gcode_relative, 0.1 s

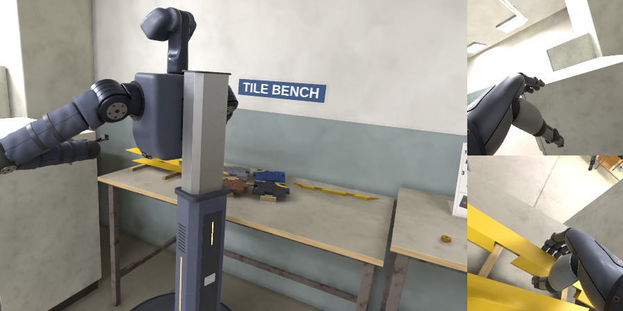R 529 -188 106, -6 -18 -98, -19 97 -16, 50, tips 15 13 124, 21 78 125, 4 79 125, -12 79 122, -27 85 109. L 499 261 182, 76 6 -64, -55 -45 -70, 96, tips 15 12 123, 21 -106 124, 4 -106 125, -13 -107 122, -28 -104 102. Base. Camera -899 630 530, 70 -67 -24, -68 -73 6

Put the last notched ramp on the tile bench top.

T1 G91 G1 X-4.8 Y-5.5 Z1.5 A-0.2 B0.1 C-4.1 S35.8
